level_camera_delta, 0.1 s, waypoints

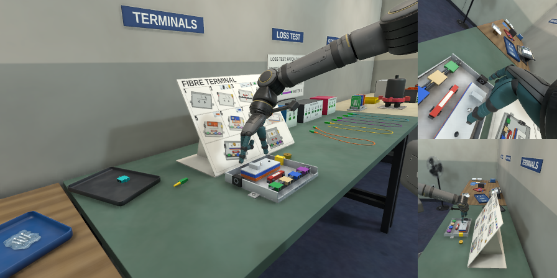R 114 224 612, 6 100 -5, -79 1 -61, 61, tips 13 -10 103, 13 89 103, 5 36 62. Base. Camera 292, -1 27 96, 100 5 0

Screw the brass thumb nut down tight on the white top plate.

R506494506500500500496t500503501i500490502m500499501 B499500500
